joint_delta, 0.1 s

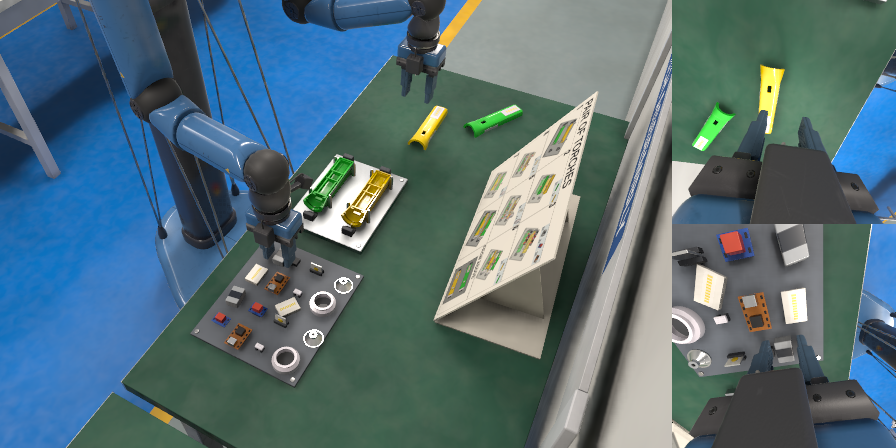R joints 10 0 99 0 -99 74, 433 -276 23, 0 0 -100, -99 -11 0, 36. L joints 1 5 108 0 -113 -86, 455 223 101, 0 0 -100, -100 -9 0, 46. Torso joints 717. Base. Camera 943 -802 940, -38 54 -75, 83 56 -2

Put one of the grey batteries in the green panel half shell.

R500500500500500500481 B500500500
